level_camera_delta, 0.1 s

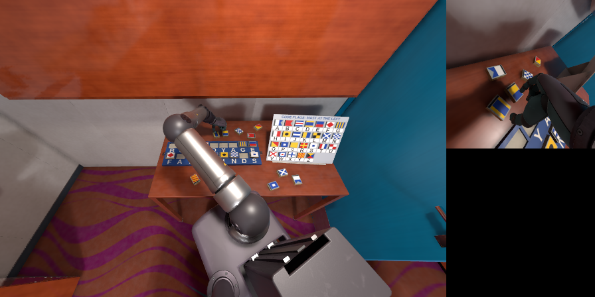R -24 758 717, -1 100 0, 89 1 46, 36, tips 15 12 124, 15 81 125, 6 44 74, -10 40 66, -21 39 59. Base. Camera 832, 0 81 59, 100 0 0

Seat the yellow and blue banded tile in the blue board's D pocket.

R476518511500519500499t500499500i500500500m500500500r500500500l500500500 B500500500
